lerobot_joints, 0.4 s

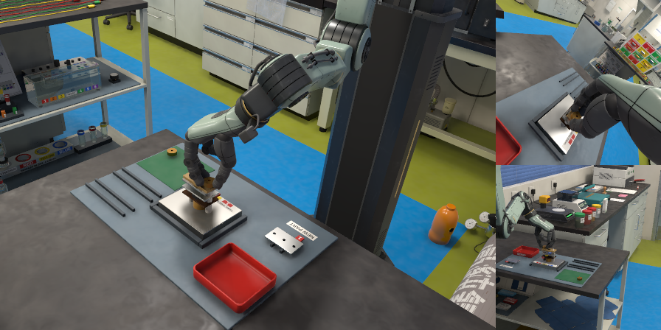R joints -18 13 90 -38 -100 82, 580 35 114, 0 0 -100, 31 -95 0, 15, tips 19 38 148, 31 71 150, 8 73 150, -13 48 77. Torso joints 762. Base. Camera 1066 585 641, -61 -57 -56, -71 70 8
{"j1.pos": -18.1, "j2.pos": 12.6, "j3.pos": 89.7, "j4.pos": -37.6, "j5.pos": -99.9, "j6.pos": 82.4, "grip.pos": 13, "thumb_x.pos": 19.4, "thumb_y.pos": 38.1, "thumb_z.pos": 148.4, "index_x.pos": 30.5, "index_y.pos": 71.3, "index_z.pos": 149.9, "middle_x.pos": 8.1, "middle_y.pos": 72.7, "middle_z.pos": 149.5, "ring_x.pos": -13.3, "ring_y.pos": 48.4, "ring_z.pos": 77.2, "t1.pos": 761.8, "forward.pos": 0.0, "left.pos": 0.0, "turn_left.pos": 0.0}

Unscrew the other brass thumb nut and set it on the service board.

{"j1.pos": -17.7, "j2.pos": 10.0, "j3.pos": 93.2, "j4.pos": -36.6, "j5.pos": -95.3, "j6.pos": 74.8, "grip.pos": 0, "thumb_x.pos": 20.7, "thumb_y.pos": 53.8, "thumb_z.pos": 143.7, "index_x.pos": 29.7, "index_y.pos": 64.1, "index_z.pos": 147.0, "middle_x.pos": 7.9, "middle_y.pos": 65.0, "middle_z.pos": 146.6, "ring_x.pos": -13.3, "ring_y.pos": 48.4, "ring_z.pos": 72.2, "t1.pos": 761.8, "forward.pos": 0.0, "left.pos": 0.0, "turn_left.pos": 0.0}
